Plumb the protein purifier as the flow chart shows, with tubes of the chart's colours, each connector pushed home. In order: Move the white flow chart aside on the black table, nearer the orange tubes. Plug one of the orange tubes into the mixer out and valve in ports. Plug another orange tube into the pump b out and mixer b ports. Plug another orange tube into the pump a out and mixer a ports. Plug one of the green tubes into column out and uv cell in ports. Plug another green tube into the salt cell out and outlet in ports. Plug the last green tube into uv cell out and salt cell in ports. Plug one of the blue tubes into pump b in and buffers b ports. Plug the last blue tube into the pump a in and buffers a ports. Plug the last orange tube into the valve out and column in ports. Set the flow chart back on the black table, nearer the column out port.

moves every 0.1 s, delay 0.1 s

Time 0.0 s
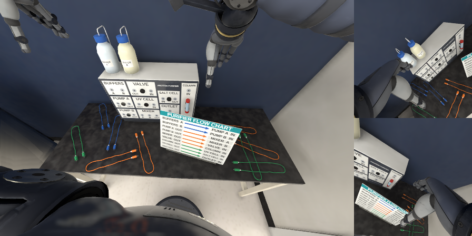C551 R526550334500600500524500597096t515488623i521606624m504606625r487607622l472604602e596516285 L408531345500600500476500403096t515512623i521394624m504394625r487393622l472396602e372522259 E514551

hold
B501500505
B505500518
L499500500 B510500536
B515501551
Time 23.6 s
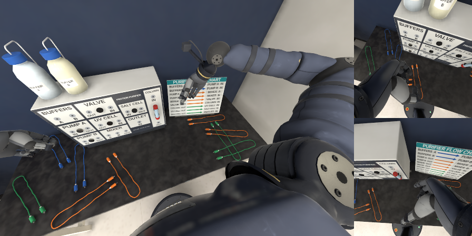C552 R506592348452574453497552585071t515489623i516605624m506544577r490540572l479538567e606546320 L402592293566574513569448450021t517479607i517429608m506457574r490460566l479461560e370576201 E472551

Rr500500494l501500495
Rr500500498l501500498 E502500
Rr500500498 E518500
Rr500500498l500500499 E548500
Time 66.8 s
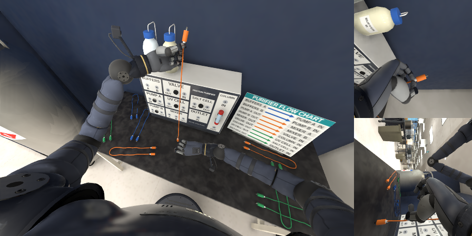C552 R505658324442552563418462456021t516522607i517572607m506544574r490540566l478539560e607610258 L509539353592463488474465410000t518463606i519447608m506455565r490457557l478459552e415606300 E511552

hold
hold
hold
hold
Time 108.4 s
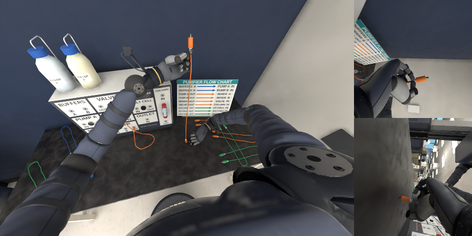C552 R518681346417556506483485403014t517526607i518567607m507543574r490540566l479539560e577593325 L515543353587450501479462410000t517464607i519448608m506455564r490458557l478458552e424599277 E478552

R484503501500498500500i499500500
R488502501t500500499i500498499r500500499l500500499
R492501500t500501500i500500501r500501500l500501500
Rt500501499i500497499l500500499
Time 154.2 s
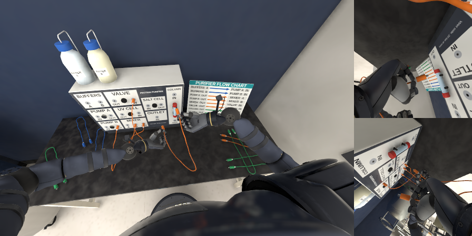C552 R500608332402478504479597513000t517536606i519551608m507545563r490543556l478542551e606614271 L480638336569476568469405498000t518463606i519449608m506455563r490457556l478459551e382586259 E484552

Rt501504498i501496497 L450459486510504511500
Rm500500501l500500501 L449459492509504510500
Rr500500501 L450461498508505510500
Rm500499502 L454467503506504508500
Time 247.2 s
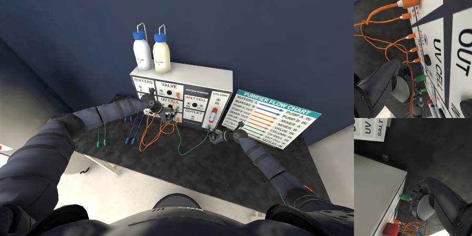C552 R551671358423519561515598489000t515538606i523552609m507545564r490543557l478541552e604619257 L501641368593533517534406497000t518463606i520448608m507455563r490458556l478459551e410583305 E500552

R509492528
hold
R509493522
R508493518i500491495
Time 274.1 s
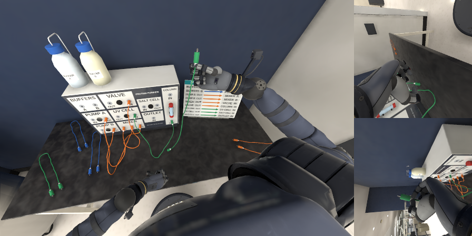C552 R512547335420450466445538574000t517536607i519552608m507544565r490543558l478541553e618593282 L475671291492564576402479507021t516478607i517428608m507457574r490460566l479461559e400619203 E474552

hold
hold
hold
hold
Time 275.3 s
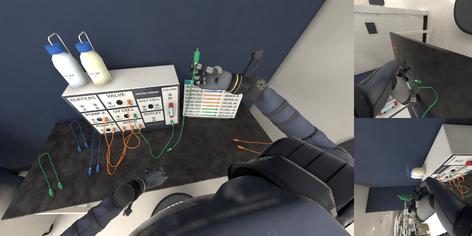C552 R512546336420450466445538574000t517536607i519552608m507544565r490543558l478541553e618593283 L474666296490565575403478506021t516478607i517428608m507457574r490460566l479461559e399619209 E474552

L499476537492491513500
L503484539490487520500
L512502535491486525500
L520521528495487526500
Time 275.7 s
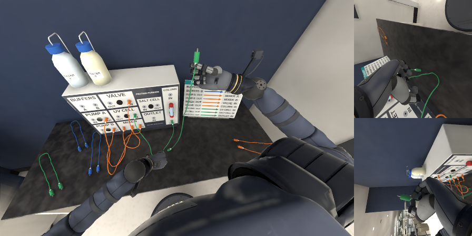C552 R512546335420450466445538574000t517536607i519552608m507544565r490543558l478541553e618593282 L474661311461567563412453496021t516478607i517428608m507457574r490460566l479461559e414625230 E474552

L527538518505492521500
L531548511516498515500
L530547505524503507500
L527538503527505501500
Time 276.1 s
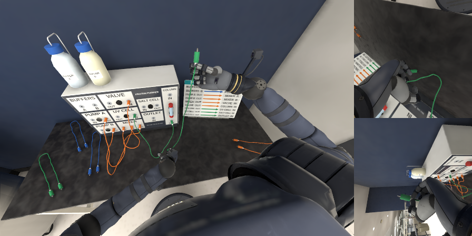C552 R512546335420450466445538574000t517536607i519552608m507544565r490543558l478541553e618593282 L485677318443544570425437479021t516478607i517428608m507457574r490460566l479461559e432630234 E474552

R499500499 L520527501524506498500
L514518501519506497500
L506510504512505497500
L501503507506503498500
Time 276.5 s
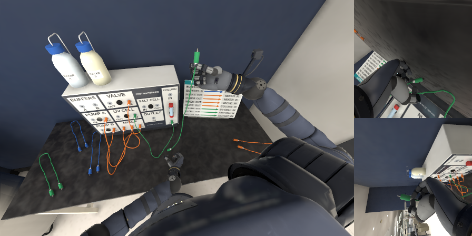C552 R512546335420450466445538574000t517536607i519552608m507544565r490543558l478541553e618593282 L491684321449523583422447467021t516478607i517428608m507457574r490460566l479461559e437632229 E474552

hold
L499500501
hold
hold
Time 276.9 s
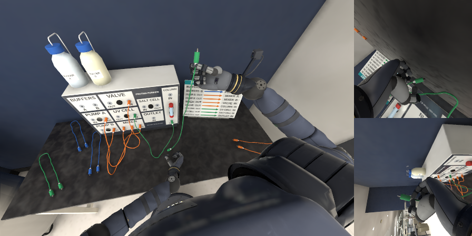C552 R512546335420450466445538574000t517536607i519552608m507544565r490543558l478541553e618593282 L491684322450522584421448467021t516478607i517428608m507457574r490460566l479461559e437632229 E474552

L501501503499501500500t501496500i501504500
L503502508498501501500t501495500i501505500
L503501514496501501500i501505500
L502500517494502501500t500497500
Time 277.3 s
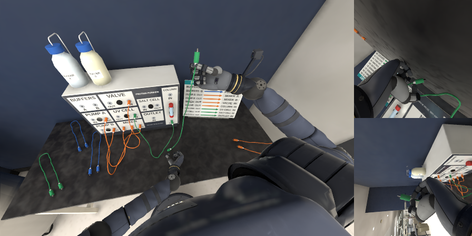C552 R512546335420450466445538574000t517536607i519552608m507544565r490543558l478541553e618593282 L492685325451524584422446470015t517474607i518433608m507457574r490460566l479461559e438632233 E474552

L501499517i500501500
L499498515t500502499i500501499
L498498511t500500499i500504499m500500499r500500499
L498498507i500501499m499500500r499500500
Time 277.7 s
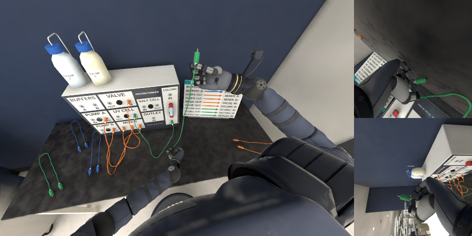C552 R512546335420450466445538574000t517536607i519552608m507544565r490543558l478541553e618593282 L492684332452527583421445473013t517474606i518435607m507457574r490460566l479461559e439630238 E474552

L499499503t500496499i500503499m500500498r500500499l500500499
Lt500499501i499498501m500500501r500500501l500500501
L500500500t500500501m500500501l500500501
hold
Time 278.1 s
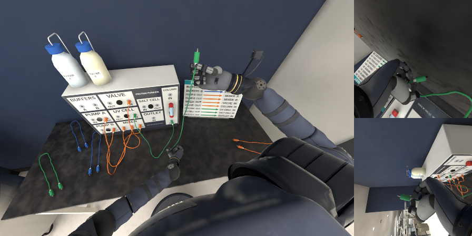C552 R512546335420450466445538574000t517536607i519552608m507544565r490543558l478541553e618593282 L491684333452527583421445473011t517472606i517435608m506457574r490460566l479461560e439630238 E474552

Lt501496500i501504500
Lt501495500i501505500
Li501505500
Lt500497500i500505500
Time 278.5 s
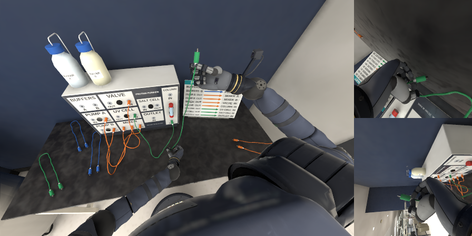C552 R512546335420450466445538574000t517536607i519552608m507544565r490543558l478541553e618593282 L491684333452527583421445473005t518468607i518439608m506457574r490460567l479461560e439630238 E474552

Li500505500
Lt500498500i501505500
Lt500498500i501505500
Lt500497500i501505500
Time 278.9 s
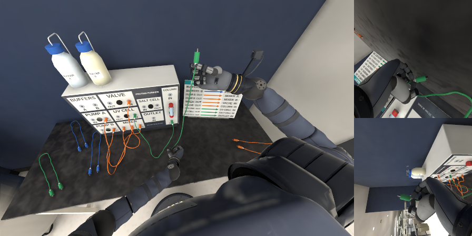C552 R512546335420450466445538574000t517536607i519552608m507544565r490543558l478541553e618593282 L491684332452527583421445473000t518465607i519445608m506457574r490460567l479461560e439630238 E474552

Lt500497499i500505499
Lt500500499i500502499
Lt500496497i500505497m500500498r500500498l500500498
Lt501493496i502507495m500500497r500500497
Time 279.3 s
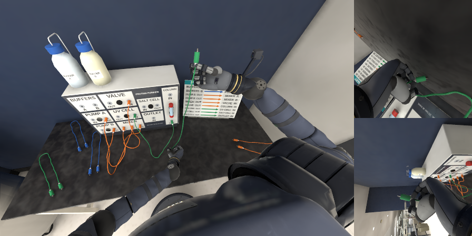C552 R512546335420450466445538574000t517536607i519552608m507544565r490543558l478541553e618593282 L491684332452527583421445473000t518465606i519447608m506457574r490460566l479461560e439630238 E474552

Lt501492496i502508495m500500497r500500497l501500497
Lt501492496m500500497r500500497
Lm500500497r500500497l501499497
Lm500500497r500500497
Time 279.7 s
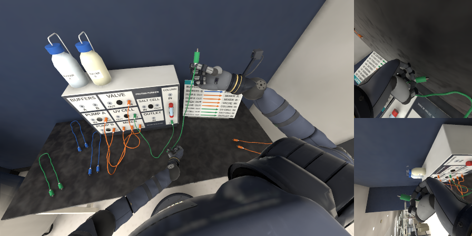C552 R512546335420450466445538574000t517536607i519552608m507544565r490543558l478541553e618593282 L491684332452527583421445473000t518464606i522448607m506457570r490460562l479460556e439630238 E474552

Lm500500497r500500497l500500498
Lm500500497r500500497l500500498
hold
Lm500500497r500499497l500499498
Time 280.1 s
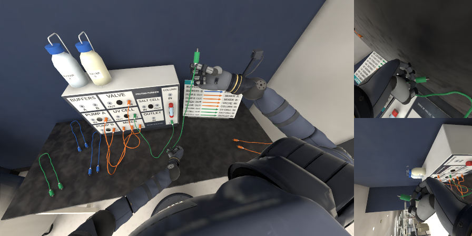C552 R512546335420450466445538574000t517536607i519552608m507544565r490543558l478541553e618593282 L491684332452527583421445473000t518464606i522448607m506456566r490460559l479460553e439630238 E474552

L500499500
L500495500e496498504
L500492500m500499499r500499499l500499499
L499494500
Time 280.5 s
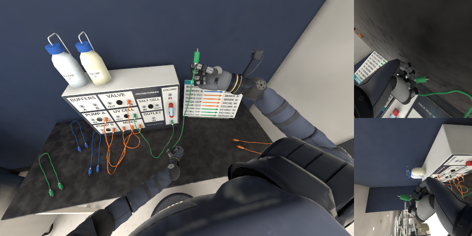C552 R512546335420450466445538574000t517536607i519552608m507544565r490543558l478541553e618593282 L491682333452527584421445473000t518464606i522448607m506456564r490459557l478459552e438629239 E474552

hold
Lm500499499r499499499
hold
R499500500 L500498500
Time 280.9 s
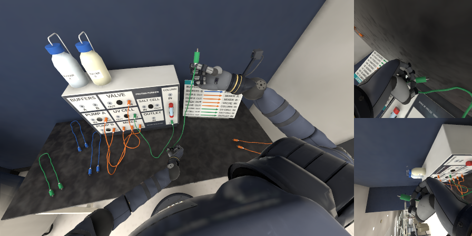C552 R512546335420450466445538574000t517536607i519552608m507544565r490543558l478541553e618593282 L491682332452527583421445473000t518464606i522448607m506455563r490458556l478458551e437629239 E474552

R494504503 L500490500
R488509506499500499500 L500479500
R480518510494500499500 L500467500503503500500
R473527513488500498500 L500460500509506500500
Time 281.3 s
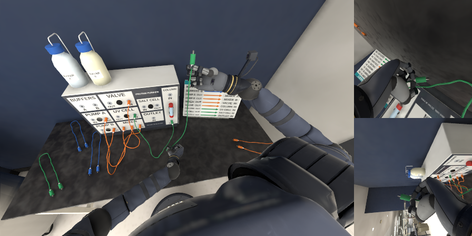C552 R507551338420449468445541573000t517536607i519552608m507544565r490543558l478541553e617592286 L491673332454526585421445473000t518464606i522448607m506455562r490458556l478458551e434629240 E474552

R470534513482501497500 L499466497518512501500
R471537512479501496500t501506497i501494496m500500499r500500499l500500499 L501475492525519503500
R474538510478501496500l500501499 L502480483527523506500
R478537508478501496500t502507497i502493496m500500498r500500498 L503480476527525508500e468495479
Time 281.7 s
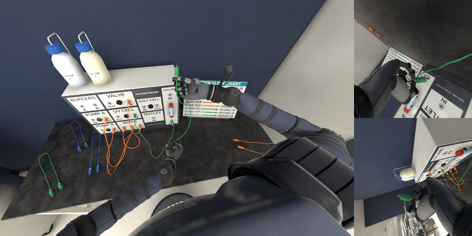C552 R495566344418446483447562558000t517536606i519552608m507544564r490543557l478541552e616587296 L493659330475495597417450476000t517464606i522448607m506455562r490458556l478458551e423628233 E474552

R482536506479501495500t502508496i502492495l500501499 L502479470525526512500
R484535505480501495500t502509496 L499477469522527516500
R486534505482501495500i500492495 L493477473518526520500
R488533505483500495500 L488479480515525524500
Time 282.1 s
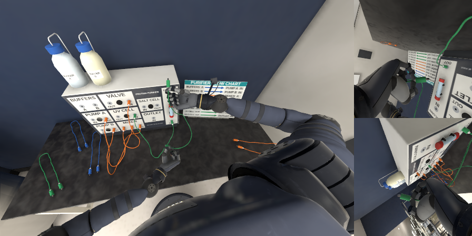C552 R488581347414449500452580538000t517536606i519551608m507544563r490543556l478542551e613581305 L494649317517464592423437490000t517464606i522448607m506455562r490458556l478458551e406621229 E474552

R489533504484500494500 L482484492512524527500
R489533503484500494500 L477490506508522529500
R490534504484501494500t502508496 L474498520504518528500e472460527
R489537504484501493500t501507497i501493496 L473503530502515526500e479452543
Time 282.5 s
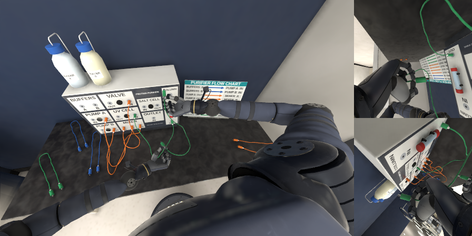C552 R483595349411457512459590518000t517536606i519551608m507544563r490543556l478542551e609576313 L486644318558470575452412501000t517463606i522448607m506455562r490458556l478458551e391605236 E474552

R489540505485501492500t502508496 L470509542499512526500e489453549
R488543506485501491500t502509496i502492495 L467514552497510526500e501465543
R487546508484501490500 L468518557496509524500e512478538
R485546508485502488500 L473517555496508522500e520485538
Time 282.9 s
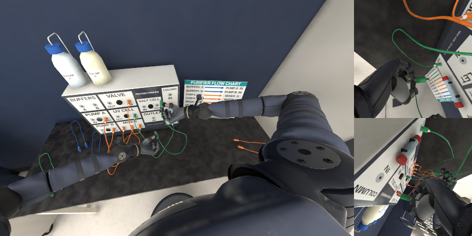C552 R477613352406472522471596497000t517536607i519551608m507544563r490543556l478542551e599572323 L474651338576497564488401509000t517463606i522448607m506455562r490458556l478458551e390591254 E474552

R487539508488503488500 L479515549496505520500
R489527510491503490500 L486512542496503518500
R491515512494502493500 L495507531497502512500
R492504512 L501502521
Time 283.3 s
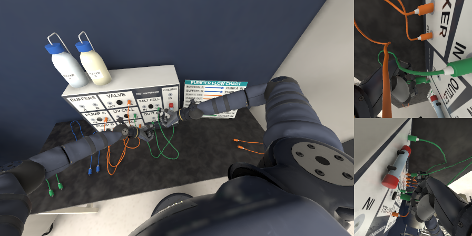C552 R472626357405489528484597485000t517536607i519551608m507544563r490543556l478542551e587565332 L468657355579519559513402514000t517463606i522448607m506455562r490458556l478458551e400586267 E474552

R495500507t501506497i501494496m500501500 L502501510499500502500
R498500501500500499500t501504498i501496498
Rm499500501r500500501l501499501
hold
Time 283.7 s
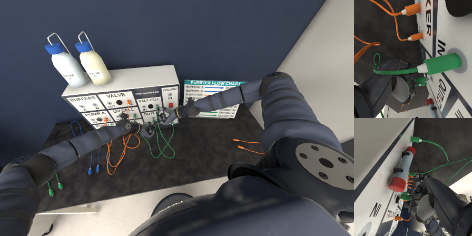C552 R470627359405490528485598484000t517536607i519552608m507545563r490543556l478542551e584564334 L468657358578521558515402515000t517463606i522448607m506455562r490458556l478458551e402586270 E474552

Rm500499502
hold
hold
hold
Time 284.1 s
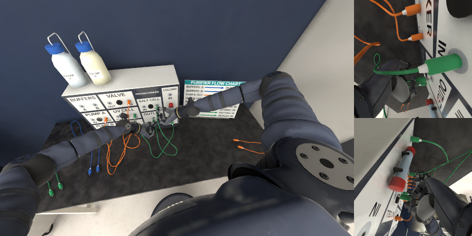C552 R470627359405490528485598484000t517535607i520552608m507544565r490543557l478541552e584564334 L468657358578521559515402515000t517463606i522448607m506455562r490458556l478458551e402586270 E474552

hold
L501501501
L501502503
L501501505
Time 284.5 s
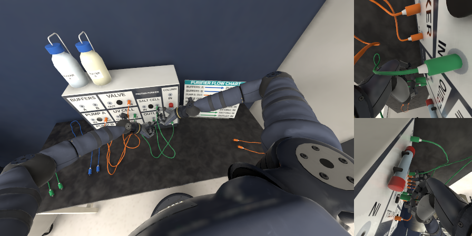C552 R470627359405490528485598484000t517535607i520552608m507544565r490543557l478541552e584564334 L468658359578521559515402515000t517463606i522448607m506455562r490458556l478458551e403587270 E474552

L500500505
L500500504
hold
L499497501
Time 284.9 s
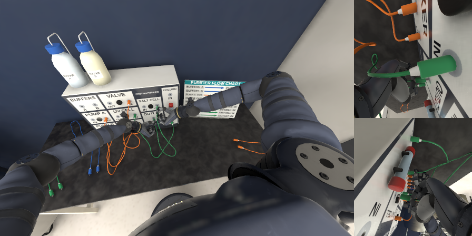C552 R470627359405490528485598484000t517535607i520552608m507544565r490543557l478541552e584564334 L468658360578521559515402515000t517463606i522448607m506455562r490458556l478458551e404588271 E474552

L498496501
L497495501
L497494501
L497494501
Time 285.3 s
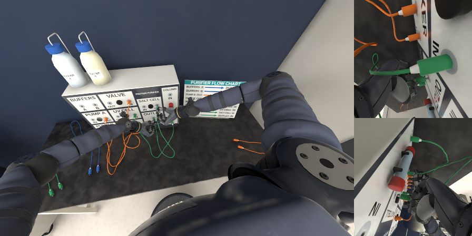C552 R470627359405490528485598484000t517535607i520552608m507544565r490543557l478541552e584564334 L468656360578521558515402515000t517463606i522448608m506455562r490458556l478458551e403587270 E474552

L497495501
L497496504
L497497508
L496496516
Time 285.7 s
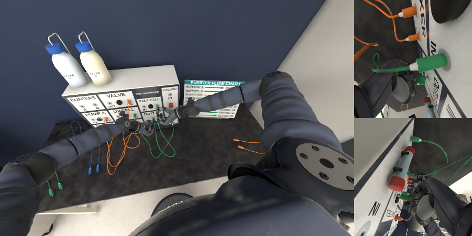C552 R470626359405490528485598484000t517535607i520552608m507544565r490543557l478541552e584564334 L467655361579521558515402516000t517463605i522448608m506455562r490458556l478458551e403586271 E474552

R500500501 L495495523
L494495522
L492494519
L494495512
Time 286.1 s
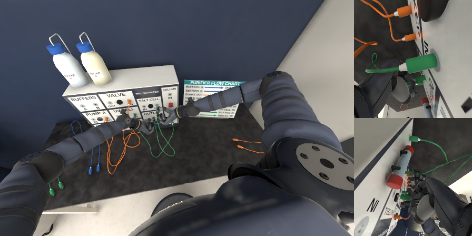C552 R470626359405490528485598485000t517535607i520552608m507544565r490543557l478541552e584564336 L467655364579522558515402516000t517463605i522447607m506455562r490458556l478458551e406588274 E474552

L495496507
L497497502
L498499497
L498499497
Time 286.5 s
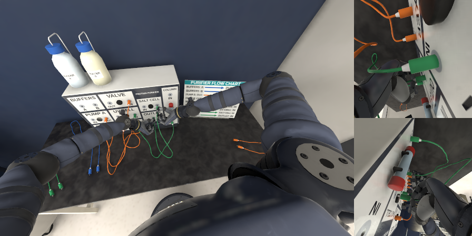C552 R470626359405490528485598484000t517535607i520552608m507544565r490543557l478541552e584564334 L467655362578521559515402515000t517463605i522447608m506455562r490458556l478458551e404586271 E474552

hold
L499499498t501494498i498507496r500499500
Lt501493497i498508495
Li499509495
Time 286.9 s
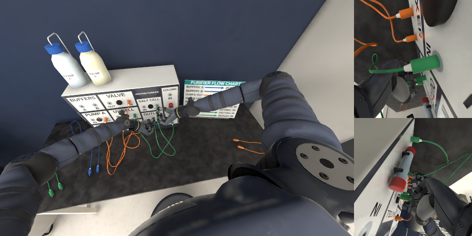C552 R470627359405490528485598484000t517535607i520552608m507544565r490543557l478541552e584564334 L466655361578521559515402515000t518463606i520447608m506455562r490457556l478458551e403586270 E474552

Lt501492496
L500500498
hold
hold
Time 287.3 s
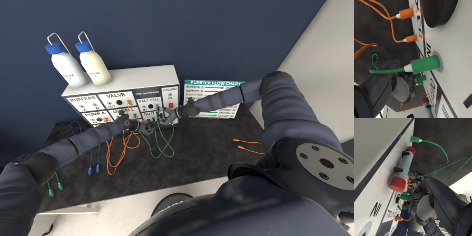C552 R470627359405490528485598484000t517535607i520552608m507544565r490543557l478541552e584564334 L466655361578521559515402515000t517463606i519448608m506455562r490457556l478458551e403586270 E474552

hold
hold
R500499500
R499499502
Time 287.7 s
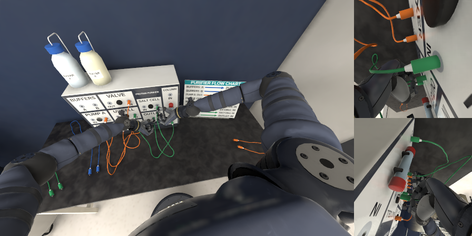C552 R470626359405490528485598484000t517535607i520552608m507544565r490543557l478541552e584564334 L466655361578521559515402515000t517463606i519448608m506455562r490457556l478458551e403586270 E474552

R499499504
R501499504
R504499503
R504499504
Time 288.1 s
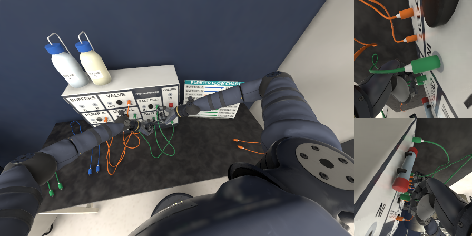C552 R471626361405490528485598484000t517535607i520552608m507544565r490543557l478541552e585564333 L467655361578521559515402515000t517463606i519448608m506455562r490457556l478458551e403586270 E474552

R502498508t501505498r500500501l500500501
R500498516t502506497i501494496
R499498524t502507497i501493496m500501499r500500499l500500499e499509499
R499498523t502508497i501492496l500501499
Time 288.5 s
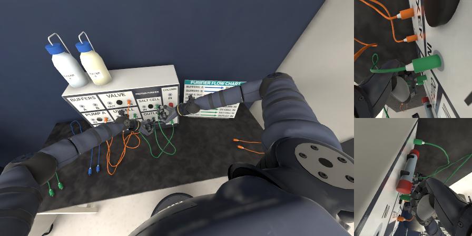C552 R471627363404491526486597483000t516536606i519553608m507544565r490543558l478541552e585566334 L466654362578521559515402514000t518462606i519449608m506455562r490457556l478458551e403586272 E474552

R500497521t502508497i501491496m500501498 Lt501492496i502508495
R500497514t503509495i502490495
R501497509r499501499l500500499
R500498503
